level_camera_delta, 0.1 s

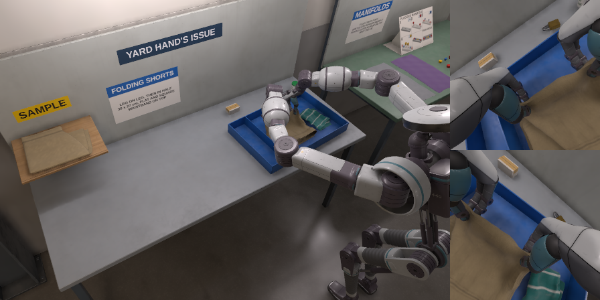R 468 1427 1672, 25 91 -33, -58 41 70, 3, tips 20 46 153, 25 69 154, 6 70 153. L 318 1424 1575, 24 91 -33, 48 -41 -78, 4, tips 23 -47 152, 31 -71 154, 6 -71 153. Base. Camera 2328, 2 73 68, 100 -2 0

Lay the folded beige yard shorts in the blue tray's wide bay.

R494512508500500500497t506533486i504478491m501491496 L494512508499500499496t503470487i498520492m501509496 B500500500
